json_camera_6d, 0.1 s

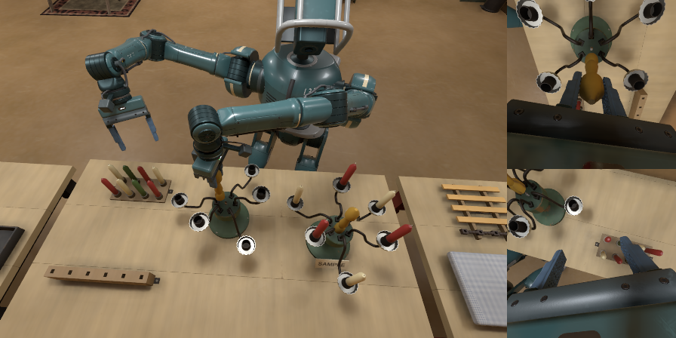R -340 -83 694, 16 83 53, -92 33 -23, 85. L -104 25 651, -2 56 83, -31 78 -54, 31. Base. Camera 846, 1 -56 -83
{"right": {"position": [-0.340, -0.083, 0.694], "rotation": [0.366, 0.452, -0.814, -0.916, 0.326, -0.231], "gripper": 0.085}, "left": {"position": [-0.104, 0.025, 0.651], "rotation": [0.952, 0.262, -0.158, -0.306, 0.784, -0.541], "gripper": 0.031}, "base": [0.000, 0.000, 0.000]}

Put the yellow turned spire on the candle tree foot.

{"right": {"position": [-0.340, -0.082, 0.694], "rotation": [0.366, 0.452, -0.814, -0.916, 0.326, -0.231], "gripper": 0.085}, "left": {"position": [-0.100, 0.026, 0.651], "rotation": [0.952, 0.263, -0.159, -0.306, 0.783, -0.541], "gripper": 0.000}, "base": [0.000, 0.000, 0.000]}
